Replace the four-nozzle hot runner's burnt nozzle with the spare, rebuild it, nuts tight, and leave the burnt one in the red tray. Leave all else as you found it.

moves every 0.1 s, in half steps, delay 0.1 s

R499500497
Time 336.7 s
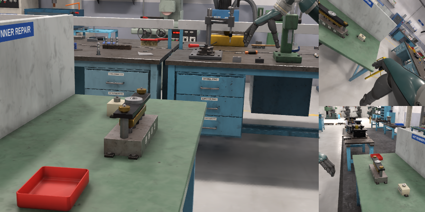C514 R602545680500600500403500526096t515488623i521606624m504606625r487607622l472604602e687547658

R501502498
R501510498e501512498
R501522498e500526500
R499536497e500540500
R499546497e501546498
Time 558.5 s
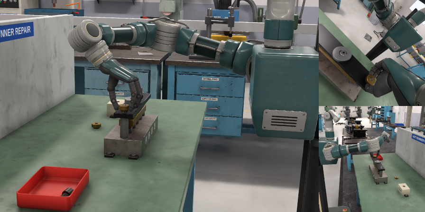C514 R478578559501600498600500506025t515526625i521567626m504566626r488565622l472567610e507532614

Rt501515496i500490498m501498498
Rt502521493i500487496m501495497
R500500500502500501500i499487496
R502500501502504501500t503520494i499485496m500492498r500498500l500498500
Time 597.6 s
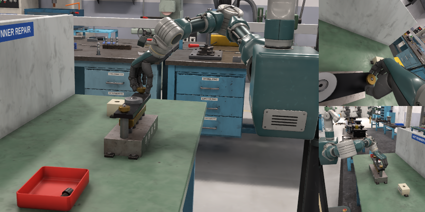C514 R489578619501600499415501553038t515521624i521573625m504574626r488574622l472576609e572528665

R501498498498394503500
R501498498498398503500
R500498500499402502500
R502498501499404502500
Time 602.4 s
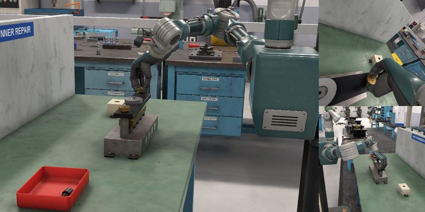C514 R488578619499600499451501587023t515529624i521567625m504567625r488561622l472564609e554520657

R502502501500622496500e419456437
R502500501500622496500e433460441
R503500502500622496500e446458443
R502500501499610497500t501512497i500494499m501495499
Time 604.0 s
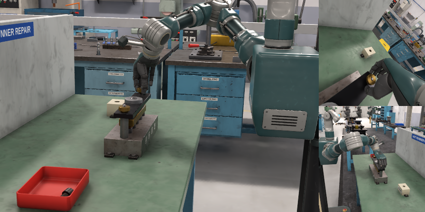C514 R488578619500600499450501587038t515520624i521573625m504574626r488574622l472576609e560518659

R505498496499382502500
R504496498500386504500
R504498498500392504500
R501500498498396503500
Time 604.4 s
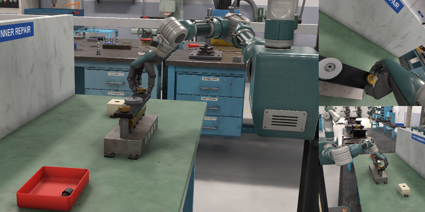C514 R489578619500600500403500524038t515520624i521573625m504574626r488574622l472576609e578535667

R500500500499400502500
R500498500499402502500
R502498501499404502500
R502498501499402502500e478492498
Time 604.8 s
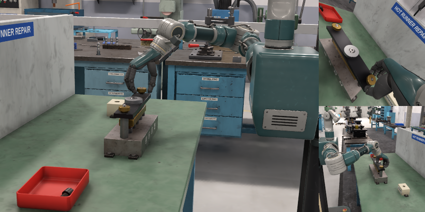C514 R489578619500600500410500457038t515520624i521573625m504574626r488574622l472576609e582540668

R502498501499400502500
R502498501499394502500
R503500499499386502500e420476485
R501500498501380503500
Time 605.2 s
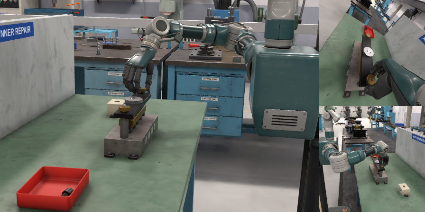C514 R489578620501600499460500408038t515520624i521573625m504574626r488574622l472576609e571536667

R501498498501378503500e399472469
R501500498501378503500
R500500500502378501500e397480457
R501500498502378501500
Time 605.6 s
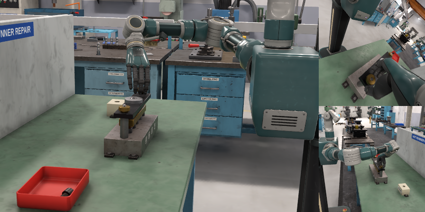C514 R489578620499600499541499409038t515520624i521573625m504574626r488574622l472576609e551532660

R501498498502378501500t500502500i500499500m500498500r500498500l500499500e418484453
R501500498502380501500t500508500i500494500m500492500r500492500l500493500e434470451
R500500500503382502500t500505500i500495500m500498499r500494500l500494500e450436445
R501498498502416501500t500507499m500498499r500494500l500494500e470442457
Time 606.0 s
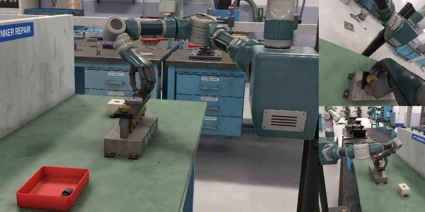C514 R488578620500600498595499469030t515524624i521570625m504569626r488569622l472572609e538525650

R503496499503460499500t500501500i500501500m500496500
Rt500503500m500496500r500496500l500496500
Rt500498500m500496500
Rt500505499i500497499m500500499
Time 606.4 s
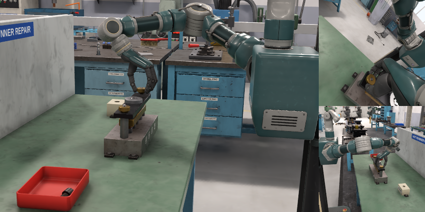C514 R489578620501600499600499496027t515526624i521570625m504567625r488564622l472567610e536521648

Rt501512497i500493499m501498499
Rt502520494i499490498m501496498
Rt502515496i499493499
R503500499500502500500t501512497m500496499
R504500498500538500500
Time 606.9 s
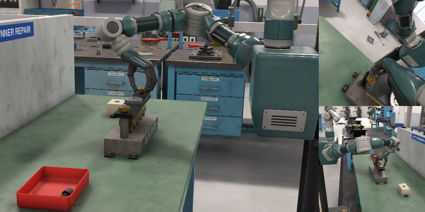C514 R488578620501600499600499496024t515528624i521568625m504567625r488563622l472566609e536521648

R504500498500582500500t502513497i500493498e527506522
R503500499500612500500t502515496i500492498m500495499
R504498498500620500500t502518495i500491498
R502500497500622500500i499490497m501494498e575544557
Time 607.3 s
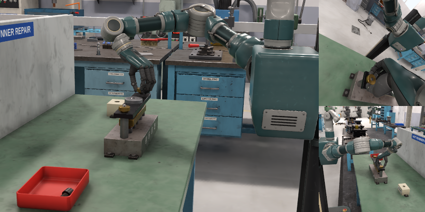C514 R489578620500600500583499444024t515529624i521567625m503567625r488563622l472566609e544523654

R502498497500620500500t503519494i499488497m501492497r500499500l501499500
R502498497500620500500r500498500l501497500
R503498495500620500500e603542543
R503498495498622499500
